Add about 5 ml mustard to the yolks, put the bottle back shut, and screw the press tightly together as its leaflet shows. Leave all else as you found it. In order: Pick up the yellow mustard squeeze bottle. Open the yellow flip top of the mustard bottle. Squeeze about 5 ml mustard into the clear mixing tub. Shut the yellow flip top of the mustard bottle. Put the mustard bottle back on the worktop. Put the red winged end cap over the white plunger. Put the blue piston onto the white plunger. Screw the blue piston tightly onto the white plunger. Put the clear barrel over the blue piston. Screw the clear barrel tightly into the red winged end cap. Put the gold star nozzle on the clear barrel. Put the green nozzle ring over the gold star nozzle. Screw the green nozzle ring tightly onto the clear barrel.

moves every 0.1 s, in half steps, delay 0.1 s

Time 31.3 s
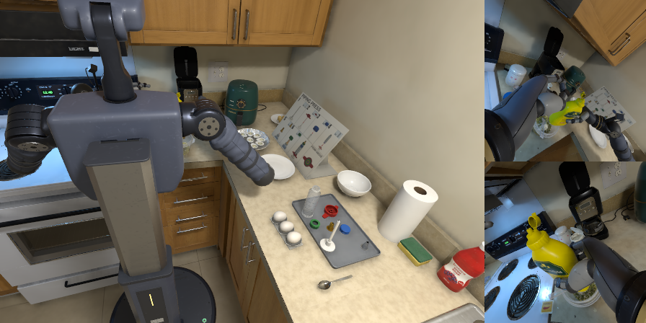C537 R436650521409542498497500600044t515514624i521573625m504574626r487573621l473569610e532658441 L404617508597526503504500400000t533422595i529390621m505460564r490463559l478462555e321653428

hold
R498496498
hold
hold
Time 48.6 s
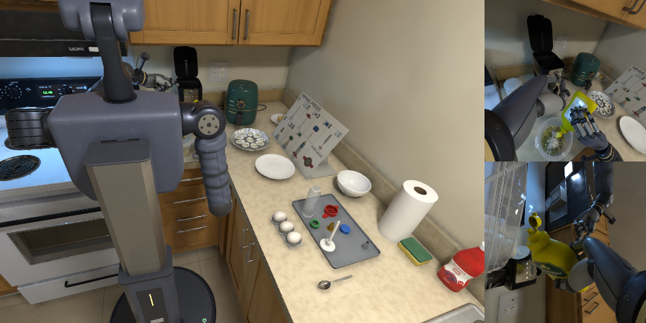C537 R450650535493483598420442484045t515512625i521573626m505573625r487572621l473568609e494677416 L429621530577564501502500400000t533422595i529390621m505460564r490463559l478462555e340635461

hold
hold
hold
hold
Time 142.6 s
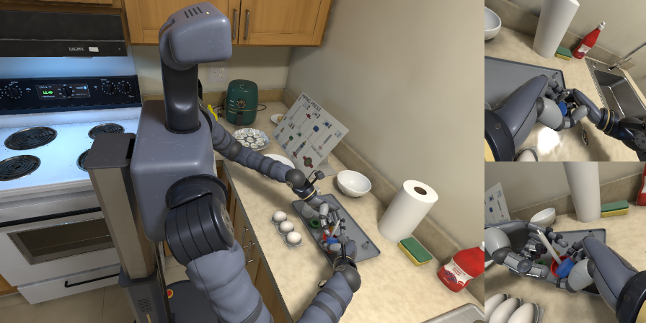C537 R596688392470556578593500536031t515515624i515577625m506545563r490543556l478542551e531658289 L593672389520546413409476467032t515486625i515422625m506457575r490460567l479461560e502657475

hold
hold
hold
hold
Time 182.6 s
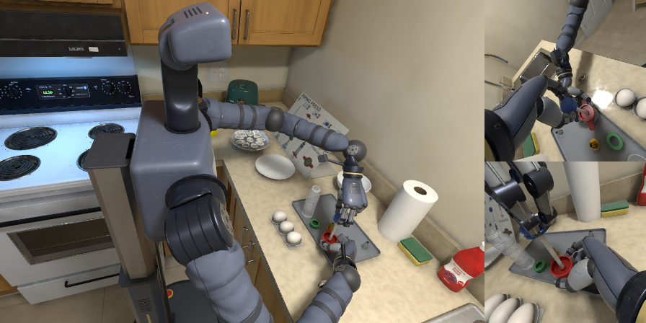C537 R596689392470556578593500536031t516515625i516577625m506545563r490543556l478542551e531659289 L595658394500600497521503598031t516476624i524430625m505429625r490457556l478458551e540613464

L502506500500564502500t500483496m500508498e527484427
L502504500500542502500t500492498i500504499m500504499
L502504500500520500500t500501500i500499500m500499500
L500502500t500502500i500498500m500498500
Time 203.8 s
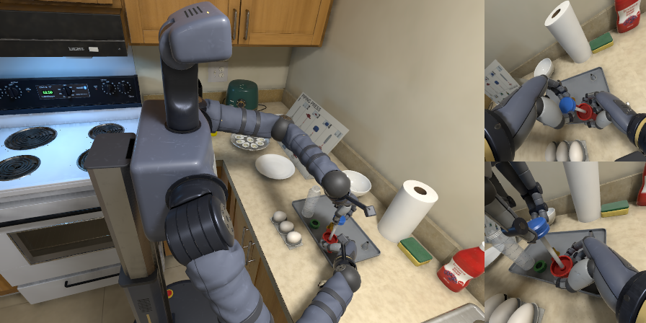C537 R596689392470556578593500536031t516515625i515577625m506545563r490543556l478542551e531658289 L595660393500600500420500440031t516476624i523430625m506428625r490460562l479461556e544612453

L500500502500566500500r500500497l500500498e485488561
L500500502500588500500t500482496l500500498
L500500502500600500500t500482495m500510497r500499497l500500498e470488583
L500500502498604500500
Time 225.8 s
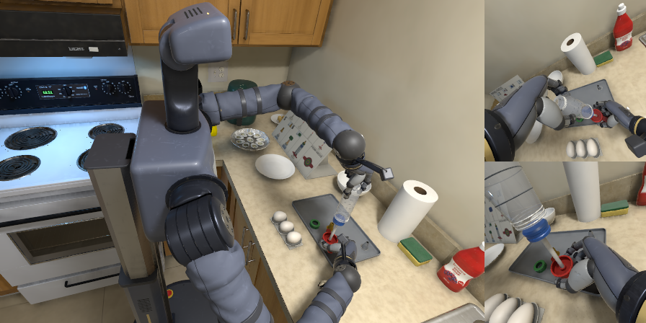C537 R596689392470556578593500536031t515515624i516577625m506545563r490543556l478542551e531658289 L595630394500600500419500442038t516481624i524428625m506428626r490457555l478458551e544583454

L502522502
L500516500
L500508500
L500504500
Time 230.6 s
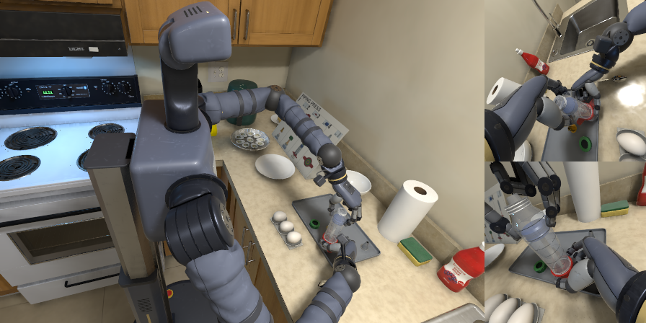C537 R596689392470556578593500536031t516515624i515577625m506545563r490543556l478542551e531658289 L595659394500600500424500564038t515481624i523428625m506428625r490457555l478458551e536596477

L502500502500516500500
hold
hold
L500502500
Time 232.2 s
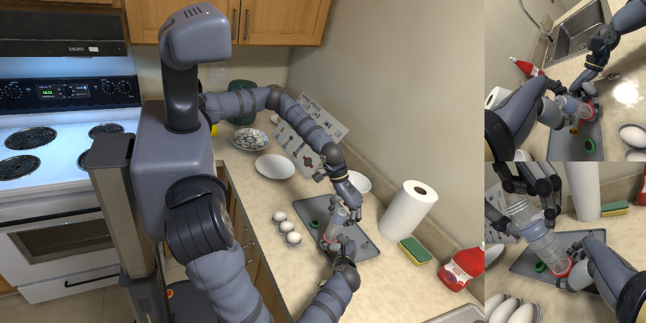C537 R596689392470556578593500536031t516515624i515577625m506545563r490543556l478542551e531658289 L595659394500600500428500570038t515481624i523428625m506428625r490457555l478458551e536595477

hold
hold
hold
hold
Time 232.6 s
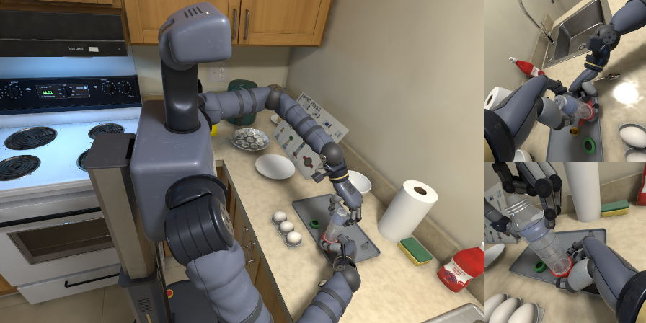C537 R596689392470556578593500536031t516515624i515577625m506545563r490543556l478542551e531658289 L595659394500600500428500570038t515481624i523428625m506428625r490457555l478458551e536595477

hold
hold
hold
hold
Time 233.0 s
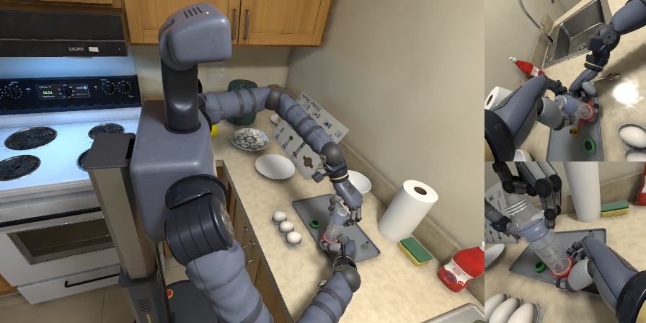C537 R596689392470556578593500536031t516515624i515577625m506545563r490543556l478542551e531658289 L595659394500600500428500570038t515481624i523428625m506428625r490457555l478458551e536595477

hold
hold
hold
hold
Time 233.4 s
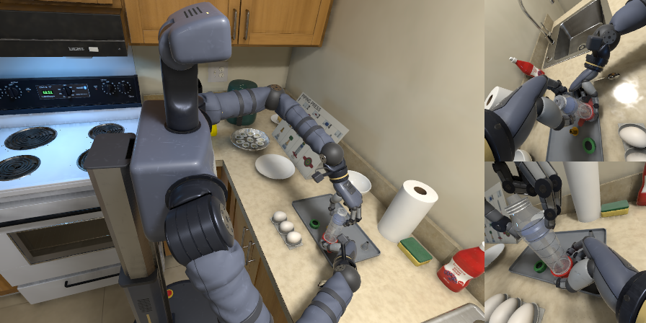C537 R596689392470556578593500536031t516515624i515577625m506545563r490543556l478542551e531658289 L595659394500600500428500570038t515481624i523428625m506428625r490457555l478458551e536595477

hold
hold
hold
Lt502479495
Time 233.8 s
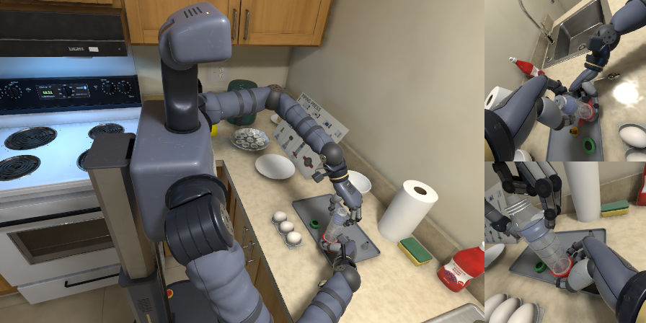C537 R596689392470556578593500536031t516515624i515577625m506545563r490543556l478542551e531658289 L595659394500600500428500570038t515481624i523428625m506428625r490457555l478458551e536595477

hold
hold
hold
hold
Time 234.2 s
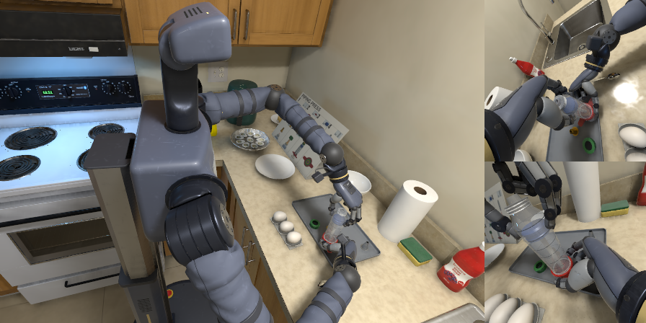C537 R596689392470556578593500536031t516515624i515577625m506545563r490543556l478542551e531658289 L595659394500600500428500570038t516481624i523428625m506428625r490457555l478458551e536595477

L500502498500522500500
L499502496500546500500
L499504496500560500500
L500502498500566500500
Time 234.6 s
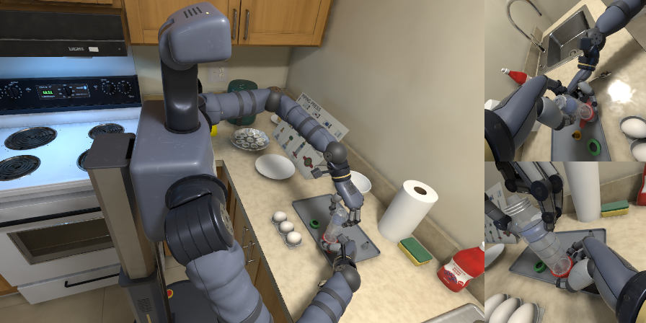C537 R596689392470556578593500536031t515515625i515577625m506545563r490543556l478542551e531658289 L595660393500600500451500587038t516481624i523428625m506428625r490457555l478458551e536599476

L500502500500572500500e510560473
L500504500498580500500
L500504500500588500500
L500504500500590500500
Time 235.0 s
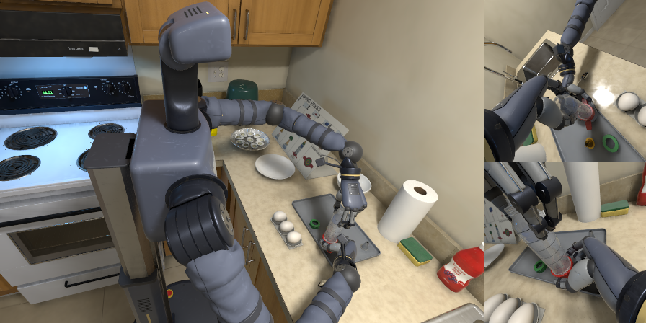C537 R596689392470556578593500536031t515515625i515577625m506545563r490543556l478542551e531658289 L595660393500600500508500600038t516481624i523428625m506428625r490457555l478458551e540609467

L500502500500582500500
L500502500500568500500e525492425
L500502500502548500500t500488498i500506499m500506498
L500500500502524500500t500499500i500501500m500501500
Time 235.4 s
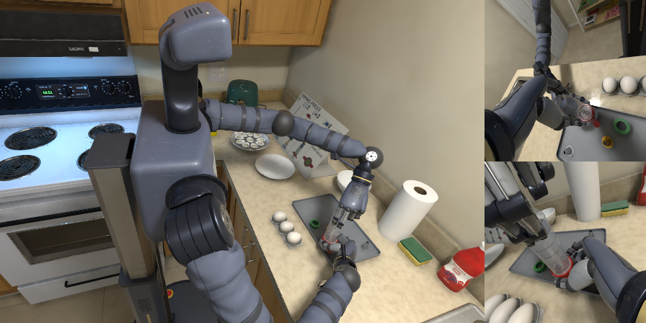C537 R596689392470556578593500536031t515515625i515577625m506545563r490543556l478542551e531658289 L594660393500600499557501582038t516482624i524428625m506428625r490457555l478458551e545608452

Lt500501500i500498500m500499500
L502498502t500502500i499497500m500497500
L502498502500488500500t500503500i500496500m500496500
L502500500500462500500t500506500i500492500m500492500r500501502l500501501
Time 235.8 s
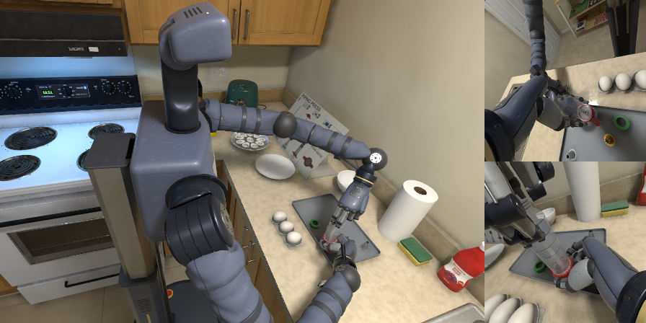C537 R596689392470556578593500536031t515515625i515577625m506545563r490543556l478542551e531658289 L595659393500600499555501583044t516484624i523425626m506425625r490457555l478458551e545608452

L502500500500436500500t500506500m500492500r500502504l501502503e477502575
L502500502500414500500t499503500r501504505l501502506
L501498504500404500500i500498500m500498500r500502506l501502504
L500500502500410500500l500500502e469468572
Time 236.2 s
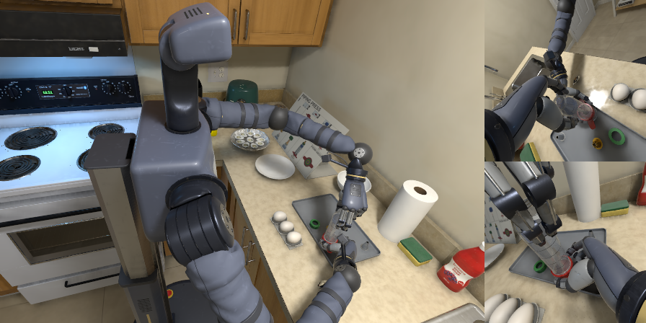C537 R596689392470556578593500536031t515515625i515577625m506545563r490543556l478542551e531659289 L595660394500600501499499600056t515489624i523418626m506418625r490460561l479461556e539608469

L500500500498416500500l500500502
L500500498498424500500r500500502
L500500498498430500500r500500502l501501502e491452519
Re502500502 L500500500500432500500r500500502l501500502e497470508
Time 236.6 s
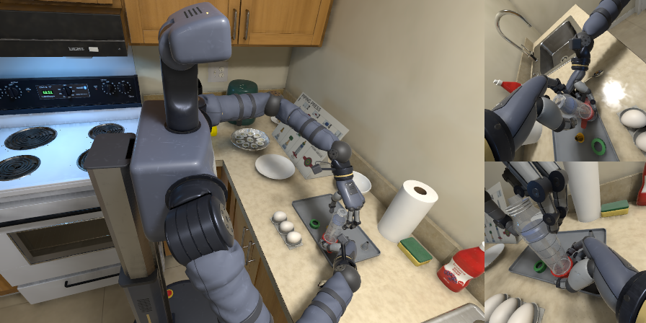C537 R596689392470556578593500536031t515515625i515577625m506545563r490543556l478542551e531658289 L595660394500600500444500583056t515489624i523418626m506418625r490460564l478461558e536598477

L498500500500428500500r500500502e498520502
L500500498500422500500e499560496
L504500501500414500500e507558479
L504500501500404500500
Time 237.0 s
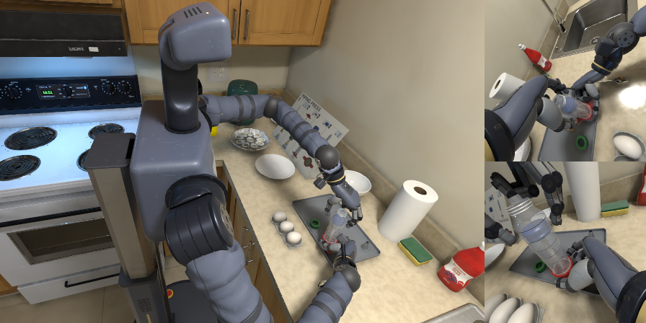C537 R596689392470556578593500536031t515515625i515577625m506545563r490543556l478542551e531658289 L594660394500600500408500538056t515489624i523418626m506418625r490460566l479461559e536606476

L502500498500396500500
L503500496502394500500e536510418
L502502498502400502500t500494500i500506500m500506500e535496414
L502500500502416500500t500488500i500512500m500512500
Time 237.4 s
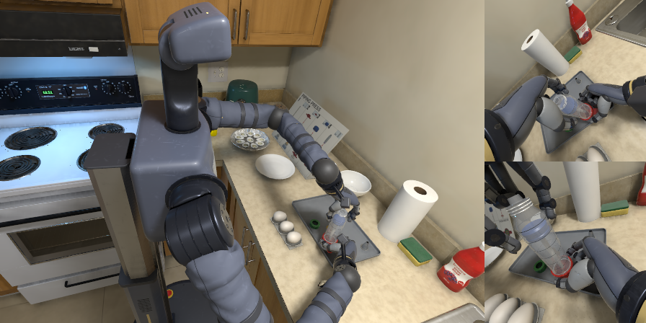C537 R596689392470556578593500536031t515515625i515577625m506545563r490543556l478542551e531658289 L595659393500600499407500463054t515488624i523419626m506419625r490460566l479461559e542608461

L500500502502438500500t500488500
L498502502502468502500t500495499i500502499m500502499
L498502500502490502500t501489498i500502499m500504498r500499498l500500498
Lt502482496i499506498m500507497r500500497
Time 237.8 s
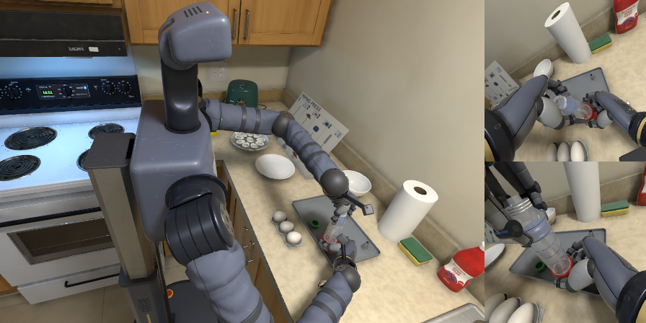C537 R596689392470556578593500536031t515515625i515577625m506545563r490543556l478542551e531658289 L595659393501600499421500438040t514481624i524426625m506425625r490460566l479461559e544609453

Lt502482496i499509498m500510497l501500497
Lt502481496i499511498m500512497r500500497
L502500502500514500500r500500497l501499498
L502500502500538500500l500500498e493486535
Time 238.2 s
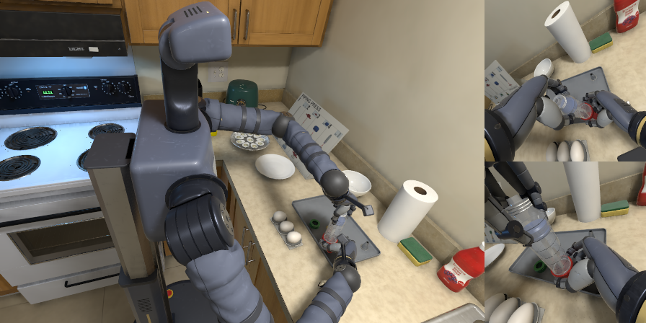C537 R596689392470556578593500536031t515515625i515577625m506545563r490543556l478542551e531658289 L595659393500600500419500442038t515480624i524427625m506426625r490460562l479461556e544609454

L500500502500566500500t502481496r500500497l500500498
L500502502500588500500
L500502502500600500500r500499497l500499498e468488582
L500502502500604500500
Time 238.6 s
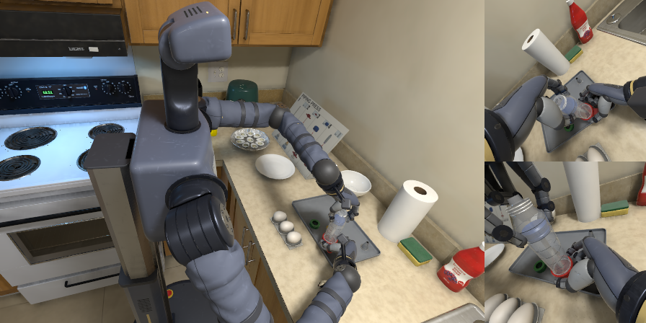C537 R596689392470556578593500536031t515515625i515577625m506545563r490543556l478542551e531658289 L595660393500600500400500499038t516480624i524427625m506426625r490460559l479460554e540606468

L500502500498598500500
L500502500498588500500t500481496m499510498r500499498l500499498e480480540
L502502500498582500500
L502502500498578502500
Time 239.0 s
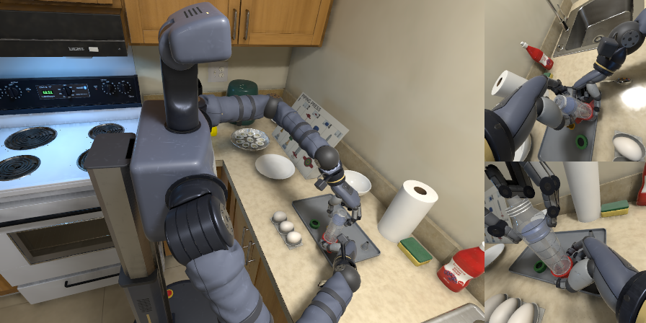C537 R596689392470556578593500536031t515515625i515577625m506545563r490543556l478542551e531658289 L594660393500600501422500563038t516480624i524427625m506427625r490459557l478459551e535603478

L502502502498576502500r499499499
L502502500500576500500
L502502500500578500500
L502502500500582500500e516546456
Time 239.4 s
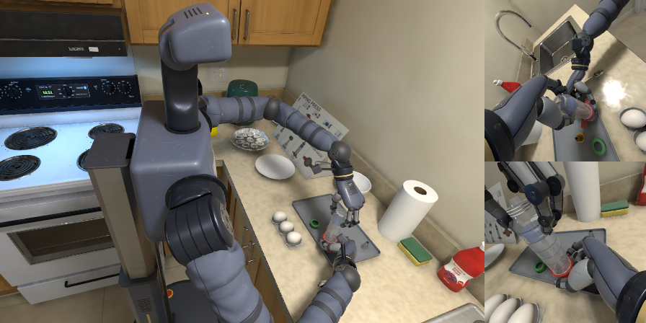C537 R596689392470556578593500536031t515515625i515577625m506545563r490543556l478542551e531658289 L595660394500600500469500595038t516480624i524427625m506427625r490458556l478459551e536607475

L502502500500588500500
L502502500500596500500
Rt500522496 L502502498500592500500
L502502498500576500500i499509499m501509497r500499500
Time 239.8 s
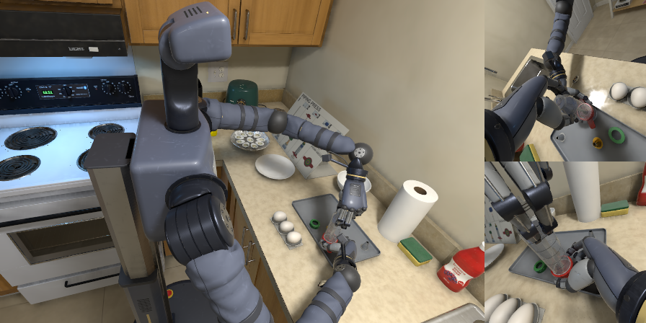C537 R596689392470556578593500536031t515515625i515577625m506545563r490543556l478542551e531658289 L595660394500600500536500593038t516480624i524427625m506427625r490458556l478459551e542612459

L502502500500550500500t500491499i499504500m500504499
L502502500502522498500t500501500i500499500m499500500r500501500
L502502502502506498500t500502500i500498500m499498500r500501500
Lt500502500i500497500m500497500
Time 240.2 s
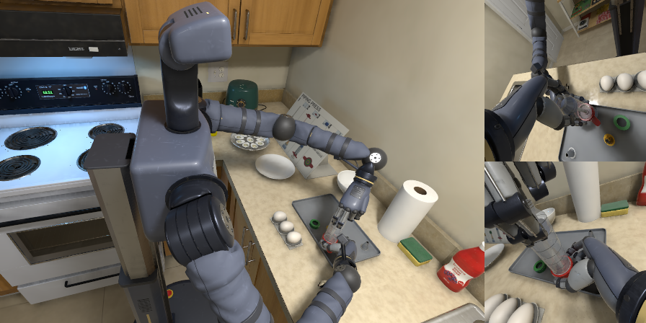C537 R596689392470556578593500536031t516515625i515577625m506545563r490543556l478542551e531658289 L595660394500600500556500583041t516482624i524426625m505426626r490458556l478459551e545611451

L502502500500482500500t500503500i500496500m500496500
L500500500500456500500t500507500i500493500m501493500r500501502l500501501e486506555
L500500502500430500500r500501504l500501503
L499500504500410500500t499504500l501503504e467502592
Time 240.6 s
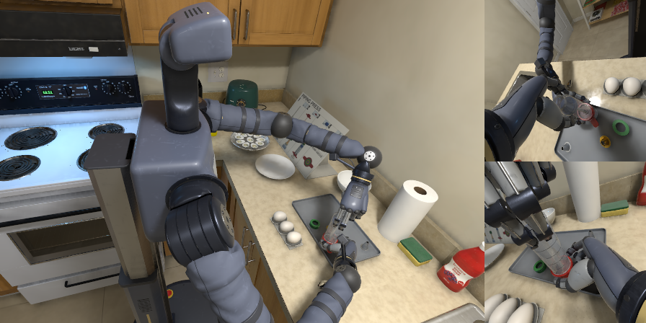C537 R596689392470556578593500536031t516515625i515577625m506545563r490543556l478542551e531658289 L595660393500600500529499596053t516487624i524419625m506419626r490459558l478459552e542612461

L500500502498404500500r500501506l501501505
L500498500498410500500
L500498498498416500500r500500504l501500503
L500500498498420500500r500500502l500500502
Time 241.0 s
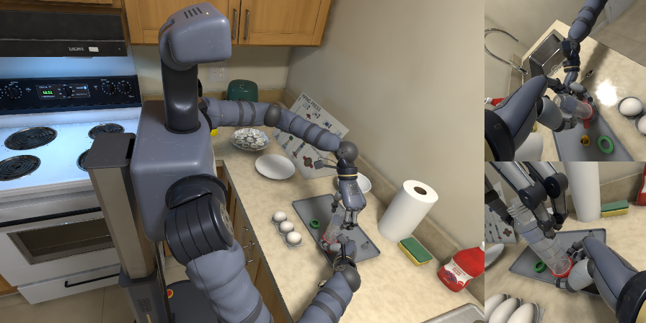C537 R596689392470556578593500536031t516515625i515577625m506545563r490543556l478542551e531658289 L595660394500600500462500592056t515489624i524418625m506418626r490460564l479461557e535609476

L498500498500422500500r500500502l500500502
L500500498500422500500
L500500498498418500500
L500500498500416500500
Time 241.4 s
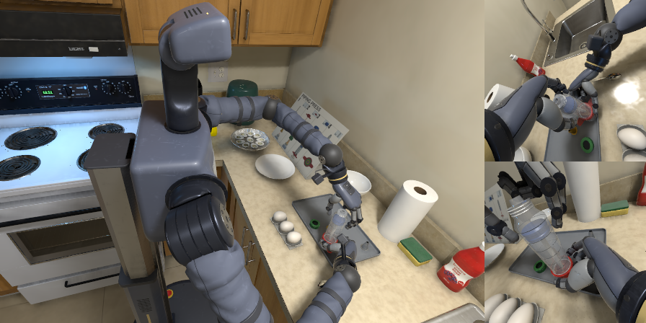C537 R596689392470556578593500536031t516515625i515577625m506545563r490543556l478542551e531658289 L595660393500600500416500555056t515489624i524418625m506418626r490460566l478461559e535606477

L502500500500408500500
L502500498500400500500
L502502498500396500500
L502502498502396502500t500496500i500503500m500504500
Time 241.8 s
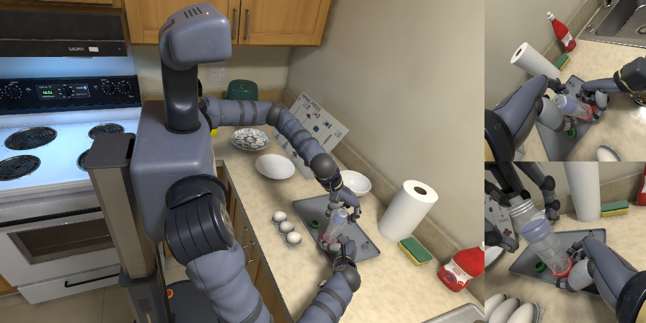C537 R596689392470556578593500536031t516515625i515577625m506545563r490543556l478542551e531658289 L595660393501600499401500485056t515489624i524418625m506418626r490460566l478461559e540609466

L500502498502410502500t500488500i500512500m500512500e526512421
L500500500502430502500t500488500m500512500
L498500502502458502500t500495499i500502499m500502499
Lt501490498i499502499m500504498r500499498l500500498
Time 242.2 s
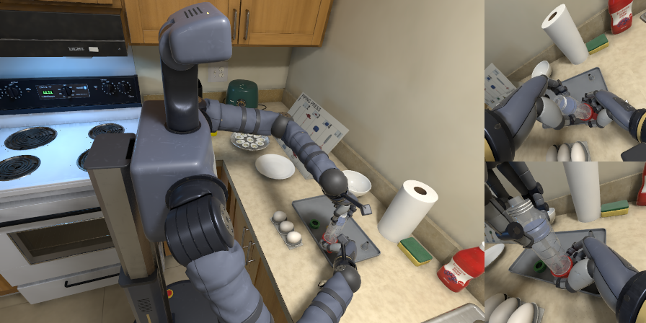C537 R596689392470556578593500536031t516515625i516577625m506545563r490543556l478542551e531658289 L595660393500600499422500437040t514481625i524426626m506425626r490460566l478461559e544611453

L500502500502498500500t502482496i499506499m500508497r500500497l501500497
Lt502482496i499509499m500510497
Lt502482496i499511498m500512497r500500497l501499498
L500500502500510500500t502482496r500500497l501499498
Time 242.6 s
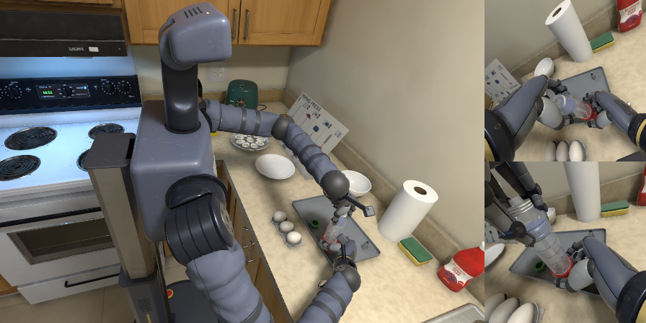C537 R596689392470556578593500536031t516515625i516577625m506545563r490543556l478542551e531658289 L595660393500600500423500437038t515479624i524426625m506425625r490460563l479461556e544611452

L500500502500534500500l500500498
L500500502500560500500t501481496r500500497l500500498e486488557
L500500502500584502500
L500500502500598502500r500499497l500499498e470486583
